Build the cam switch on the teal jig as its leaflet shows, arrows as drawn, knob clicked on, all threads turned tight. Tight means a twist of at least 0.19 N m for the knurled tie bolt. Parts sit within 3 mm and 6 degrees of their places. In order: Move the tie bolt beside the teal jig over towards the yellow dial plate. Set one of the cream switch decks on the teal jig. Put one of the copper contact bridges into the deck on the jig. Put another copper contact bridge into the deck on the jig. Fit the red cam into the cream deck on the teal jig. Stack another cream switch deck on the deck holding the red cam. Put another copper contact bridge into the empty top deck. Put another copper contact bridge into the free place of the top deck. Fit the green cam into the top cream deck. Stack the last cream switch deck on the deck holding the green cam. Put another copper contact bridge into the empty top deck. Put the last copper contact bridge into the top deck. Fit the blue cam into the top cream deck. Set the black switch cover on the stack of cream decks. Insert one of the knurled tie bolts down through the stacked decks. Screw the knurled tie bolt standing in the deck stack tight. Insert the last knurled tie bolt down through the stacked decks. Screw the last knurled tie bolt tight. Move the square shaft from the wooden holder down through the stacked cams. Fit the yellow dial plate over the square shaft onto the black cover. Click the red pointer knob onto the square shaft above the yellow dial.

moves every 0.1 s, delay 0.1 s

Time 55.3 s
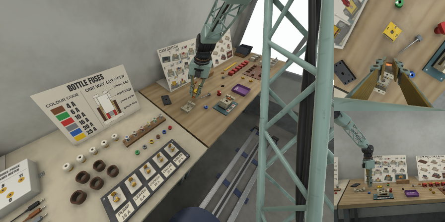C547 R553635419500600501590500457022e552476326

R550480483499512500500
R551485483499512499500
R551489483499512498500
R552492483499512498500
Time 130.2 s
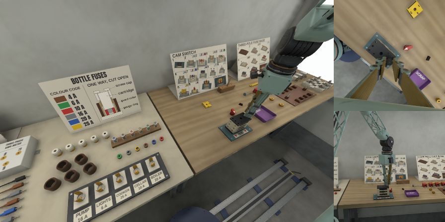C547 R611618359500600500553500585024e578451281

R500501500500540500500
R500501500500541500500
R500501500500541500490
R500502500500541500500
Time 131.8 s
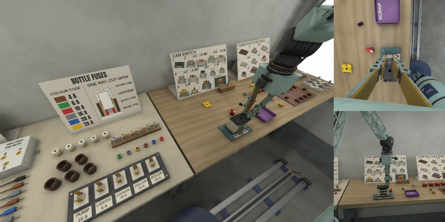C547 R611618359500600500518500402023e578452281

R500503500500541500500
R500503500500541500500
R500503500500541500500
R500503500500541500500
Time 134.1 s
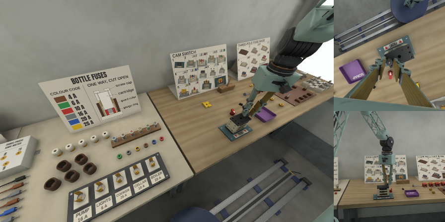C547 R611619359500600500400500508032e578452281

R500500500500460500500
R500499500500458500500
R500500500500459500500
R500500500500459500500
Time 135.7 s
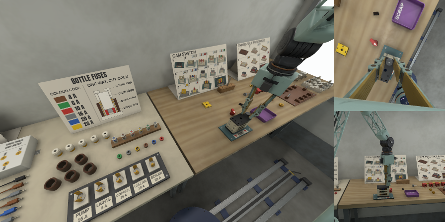C547 R611619359500600500569500428032e578452281

R500500500500459500500
R500500500500459500500
R500500500500459500500
R500500500500459500500
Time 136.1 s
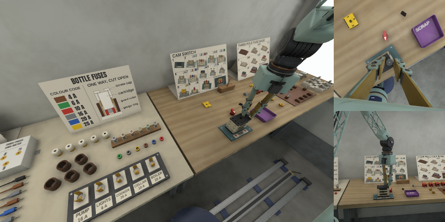C547 R611619359500600500598500480032e578452281

R500500500500459500500
R500500500500459500500
R500500500500459500500
R500500500500459500500
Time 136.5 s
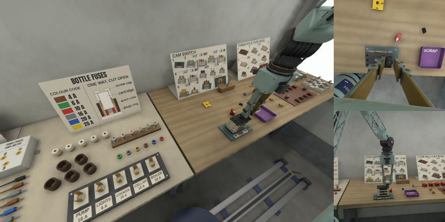C547 R611619359500600500592501540032e578452281

R500500500500459500500
R500500500501459500500
R500500500501460500500
R500500500500459500500
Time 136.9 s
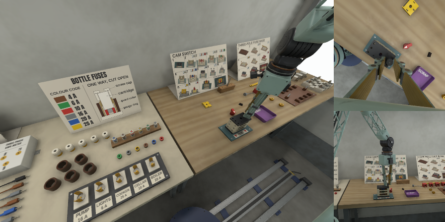C547 R611619359500600500552500585032e578452281

R500500500500459500500
R500500500500459500500
R500499500500459500500
R500500501500459500500
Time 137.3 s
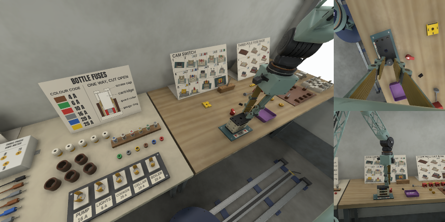C547 R611619359500600500494500600032e578452281

R500500500500459500500
R500500500500459500500
R500500500500459500500
R500500500500464500500
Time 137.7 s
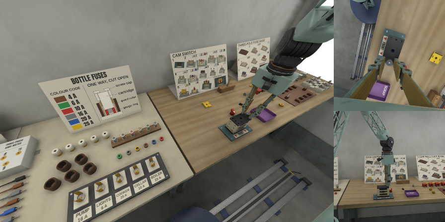C547 R611619359500600500438500578032e578452281

R500500500500479500500
hold
hold
R500500500500504500485
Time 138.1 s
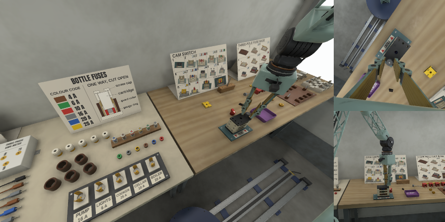C547 R611619359500600500419500559032e578452281

R500500500500508500500
R500500500500521500500
R500500500500534500500
R500500500500540500500
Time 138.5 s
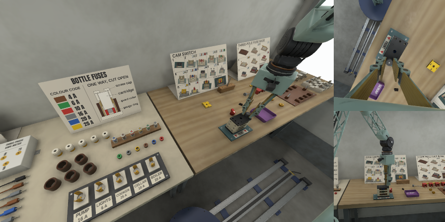C547 R611619359500600500434500575024e578452281

R500500500500541500500
R500500500500541500500
R500500500500542500490
R500500499500542500500
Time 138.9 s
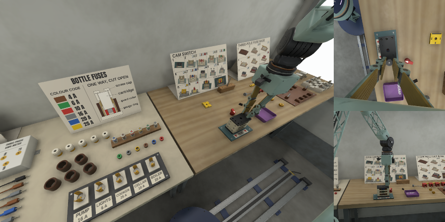C547 R611619359500600500489500599023e578452281

R500500499500541500500
R500500499500541500500
R500500499500541500500
R500500499500541500500
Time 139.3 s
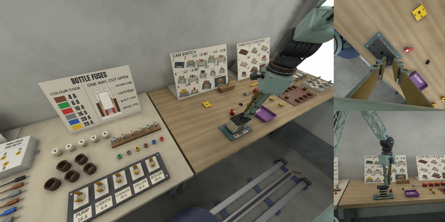C547 R611619359500600500548500588023e578452281

R500500499500541500500
R500500499500541500500
R500500499500541500500
R500500499500541500500
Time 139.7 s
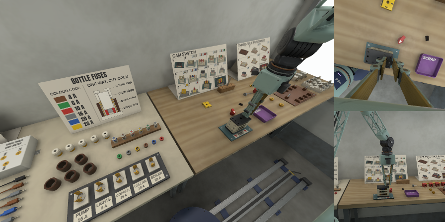C547 R611619359500600500590500544023e578452281

R500500499499541500500
R500500499499541500500
R500500499500541500500
R500500499500541500500
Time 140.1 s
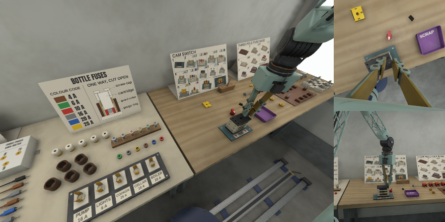C547 R611619359500600500599500485023e578452281

R500500499500541500500
R499500499499541500500
R499500499500541500500
R499500499500541500500
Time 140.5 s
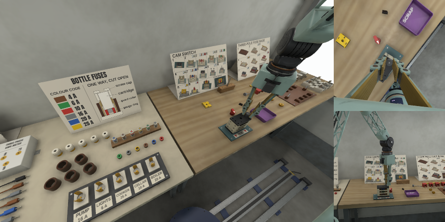C547 R611619359500600500572500431023e578452281

R499500499500541500500
R499500499499541501500
R499500499500541501500
R499500499500541501500
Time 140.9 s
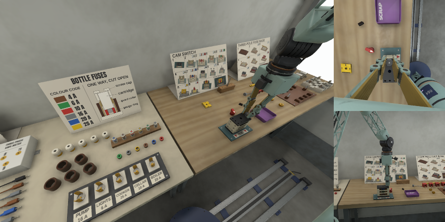C547 R611619359500600500520500402023e578452281

R499500499500541500500
R499500499500541501500
R499500500500541501500
R499500500500541501500
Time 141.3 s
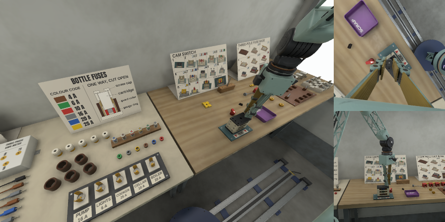C547 R611619359500600500460500408023e578452281

R499500500500541500500
R499500500500541500500
R499500500500541500500
R499500500500541500500
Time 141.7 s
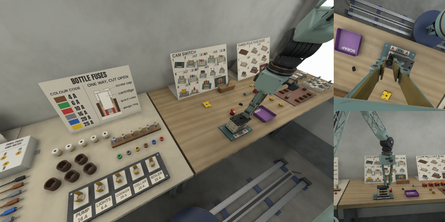C547 R611619359500600500415500448023e578452281

R499500500500541500500
R499500500500541500500
R500500500500536500500
R500500500500521500500
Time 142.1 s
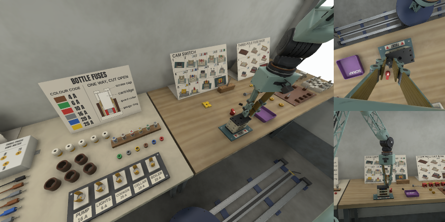C547 R611619359500600500400500505023e578452281

hold
hold
R500500500500497500510
R500500500500492500508
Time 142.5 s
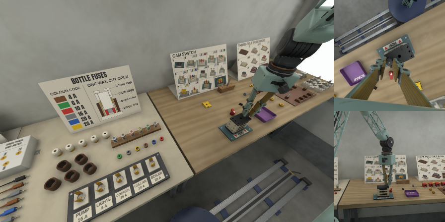C547 R611619359500600500401500516023e578452281

R500500500500479500500
R500500500500466500500
R500500500500460500500
R500500500500459500500
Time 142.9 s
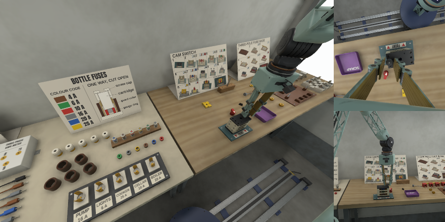C547 R611619359500600500402500480032e578452281

R500500500500459500500
R500500500500459500500
R500500500500459500500
R500500500500459500500
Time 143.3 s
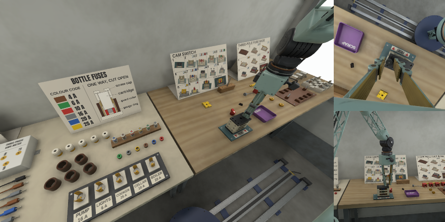C547 R611619359500600500431500428032e578452281

R500500500500459500500
R500500500500459500500
R500500500500459500500
R500500500500459500500
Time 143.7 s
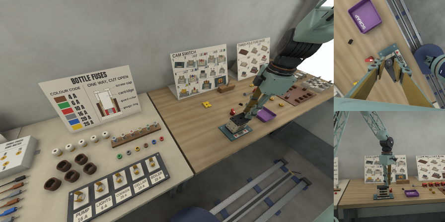C547 R611619359500600500485500401032e578452281

R500500500500459500500
R500500500500459500500
R500499500500459500500
R500499500500459500500
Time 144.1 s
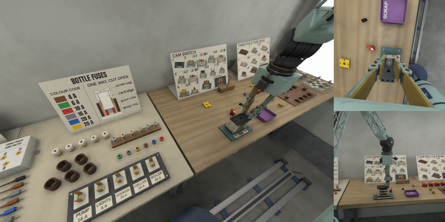C547 R611619359500600500544500410032e578452281

R500500500500459500500
R500500500500459500500
R500500500500459500500
R500500500500460499500
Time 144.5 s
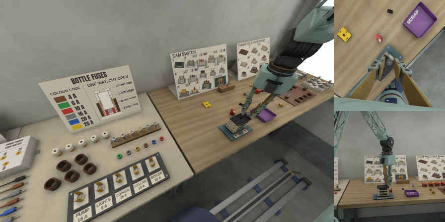C547 R611619359499600500588501452031e578452281

R500500500500459499500
R500500500500459500500
R500500500500459500500
R500500500500459500500
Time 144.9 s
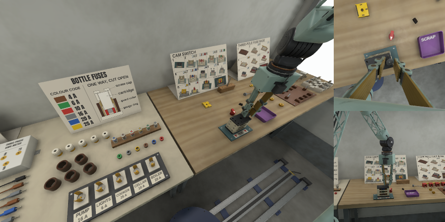C547 R611619359500600500599500511032e578452281

R500500500500459500500
R500500500500459500500
R500500500500460500500
R500500500500460500500
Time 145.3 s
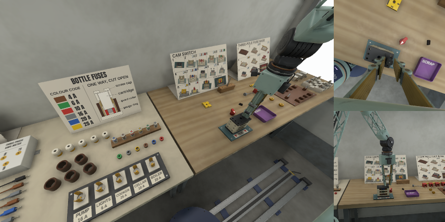C547 R611619359500600500575500566032e578452281

R500500500500459500500
R500500500500459500500
R500499500500459500500
R500500500500459500500
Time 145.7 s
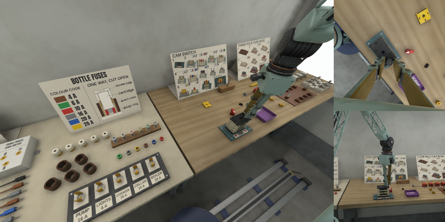C547 R611619359500600500525500597032e578452281

R500500500500459500500
R500500500500459500500
R500500500500459500500
R500500500500459500500
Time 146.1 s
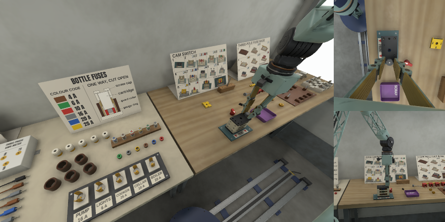C547 R611619359500600500465500594032e578452281

R500500500500459500500
R500500500500464500500
R500500500500479500500
hold
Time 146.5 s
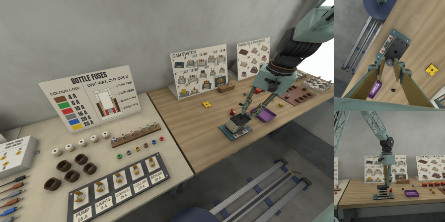C547 R611619359500600500421500561031e578452281

hold
R500500500500504500485
R500500500500508500500
R500500500500521500500
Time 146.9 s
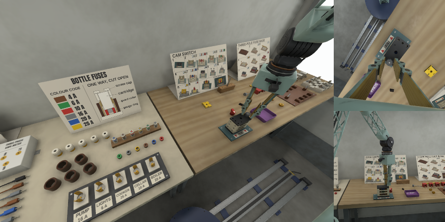C547 R611619359500600500422500562032e578452281

R500500500500534500500
R500500500500540500500
R500500500500541500500
R501500500500542500500
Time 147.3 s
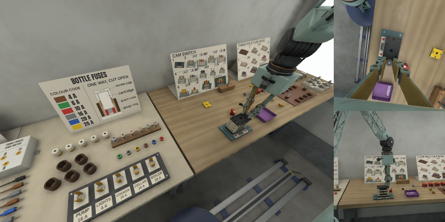C547 R611619359500600500460500592024e578452281

R501500500500541500490
R501500500500541500500
R501500499500541499500
R501500499500541499500
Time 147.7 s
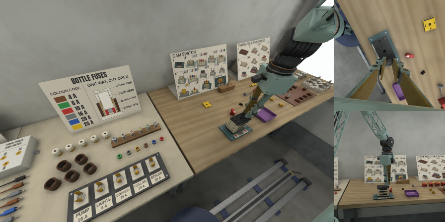C547 R611619359500600500520500598023e578452281

R501500499500541500500
R501500499500541500500
R501500499500541500500
R500500499499541499500
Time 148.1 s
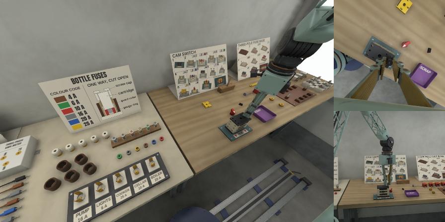C547 R611619359500600500573500569023e578452281

R500500498500541500500
R500500498500540500500
R500500498500541500500
R500500498499541500500
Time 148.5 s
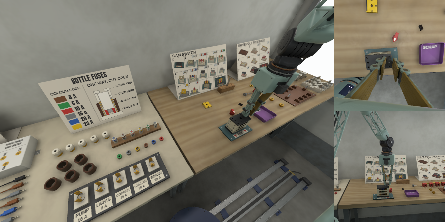C547 R611619359500600501599500515023e578452281

R500500498499541500500
R500500498499541500500
R500500498499541500500
R499500498499541500500
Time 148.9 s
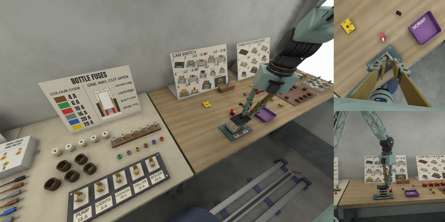C547 R611619359500600501590500456023e578452281

R499500498500541501500
R499500498500541501500
R499500499499541501500
R499500499499541501500
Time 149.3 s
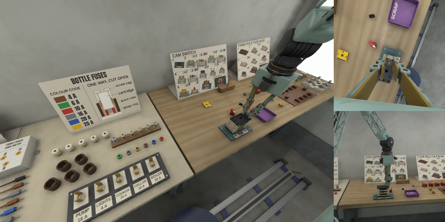C547 R611619359500600500548500412023e578452281

R499500499500541500500
R499500499500541500500
R499500499500541500500
R499500499500541501500
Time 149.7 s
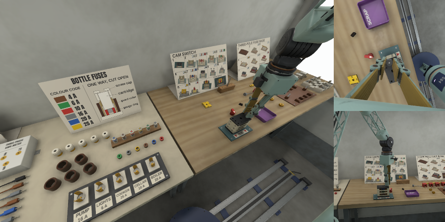C547 R611619359501600500489500401023e578452281

R499500500500541501500
R499500500500541501500
R499500500500541501500
R499500500500541500500
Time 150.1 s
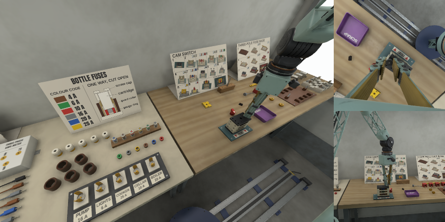C547 R611619359500600500434500425023e578452281

R499500500500541500500
R499500500500541500500
R499500500501541500500
R499500500501541500500
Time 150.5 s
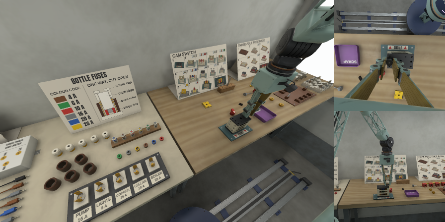C547 R611619359500600500403500476023e578452282

R500500500500536500500
R500500501500520500500
R500500500500506500500
hold
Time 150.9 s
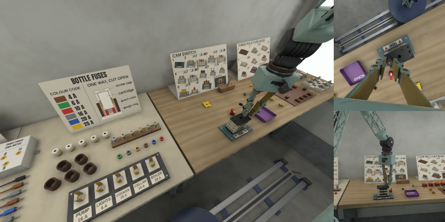C547 R611619359500600500401500516023e578452282

hold
R500500500500497500510
R500500500500492500508
R500500500500479500500
R500500500500466500500
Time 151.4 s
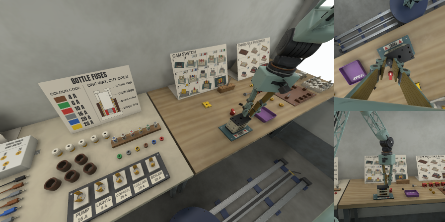C547 R611619359500600500401500512024e578452281

R500500500500460500500
R500500500500459500500
R500500500500459500500
R500500500500459500500
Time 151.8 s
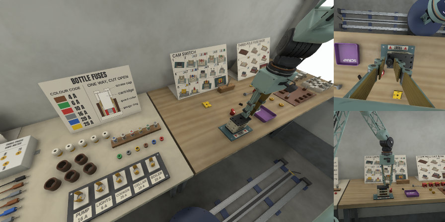C547 R611619359500600500409500458032e578452281

R500500500500459500500
R500500500500459500500
R500500500500459500500
R500500500500459500500
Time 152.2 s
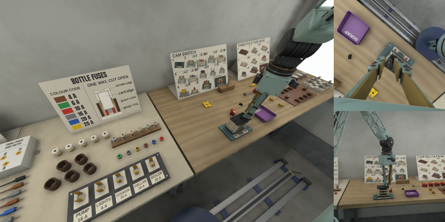C547 R611619359500600500449500414032e578452281

R500500500500460500500
R500500500500459500500
R500500500499459500500
R500500500499459500500
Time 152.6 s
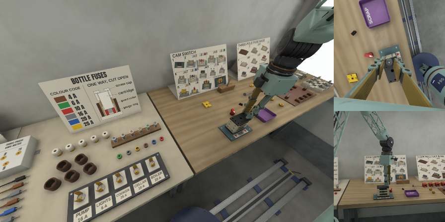C547 R611619359500600501508501400032e578452281

R500500500500459500500
R500499500500459500500
R500499500500459500500
R500500501500459500500
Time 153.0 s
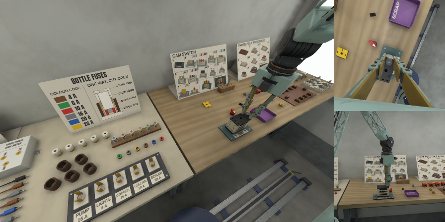C547 R611619359500600500564500423032e578452281

R500500500500459500500
R500500500500459500500
R500500500500459500500
R500500500500460500500
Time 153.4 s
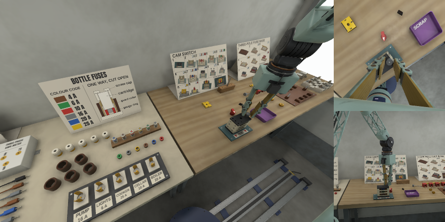C547 R611619359500600500596500473032e578452281

R500500500500460500500
R500500500500459500500
R500500500500459500500
R500500500500459500500
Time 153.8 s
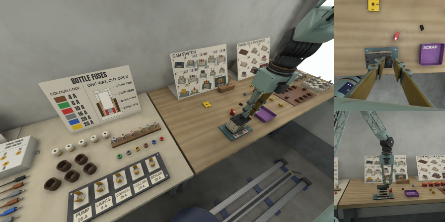C547 R611619359500600500595500533032e578452281

R500500500500459500500
R500500500500459500500
R500500500500459500500
R500500500500459500500
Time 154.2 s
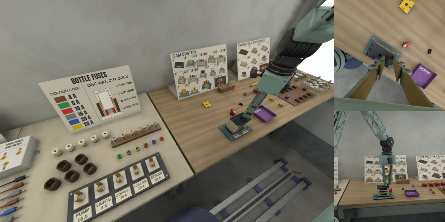C547 R611619359500600500559500581032e578452281

R500500500500459500500
R500500500500459500500
R500500500500459500500
R500500500500459500500
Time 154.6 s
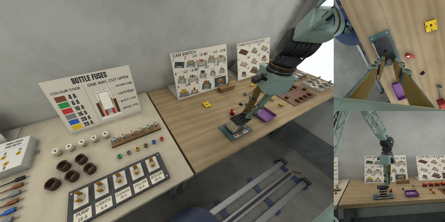C547 R611619359500600500502500600032e578452281

R500500500500459500500
R500500500500459500500
R500500500500459500500
R500500500500464500500
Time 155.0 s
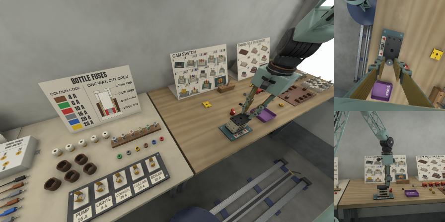C547 R611619359500600500444500583032e578452281

R500500500500479500500
hold
hold
R500500500500504500484
